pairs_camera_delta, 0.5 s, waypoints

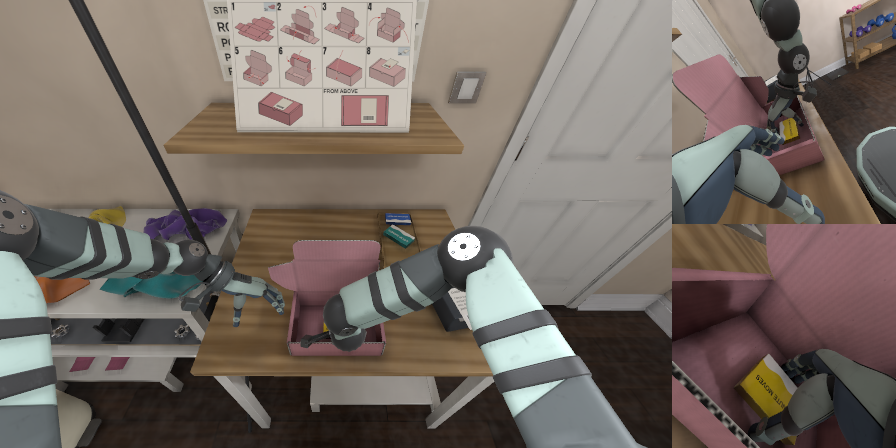R 9 271 680, -1 74 67, 1 -67 74, 74, tips 12 -4 104, 18 83 106, 4 83 106, -10 83 102. L -175 210 584, 11 91 39, -95 22 -24, 81, tips 13 11 103, 17 -89 104, 3 -89 105, -11 -90 102. Base. Head 0 42. Camera 1455, 0 -74 -67

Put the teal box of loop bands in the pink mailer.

R: position x=+8 y=-59 z=-70 rotation rx=-1.9 ry=+0.0 rz=+0.0 grip=-2 thumb thumb_x=+0 thumb_y=+1 thumb_z=+0 index index_x=+0 index_y=-1 index_z=+0 middle middle_x=+0 middle_y=-1 middle_z=+0 ring ring_x=+0 ring_y=+0 ring_z=+1 | L: position x=+0 y=+0 z=+0 thumb thumb_x=+0 thumb_y=+0 thumb_z=+0 index index_x=+0 index_y=-1 index_z=+0 ring ring_x=+0 ring_y=+0 ring_z=+0 | base forward=+0 left=+0 turn_left=+0.0
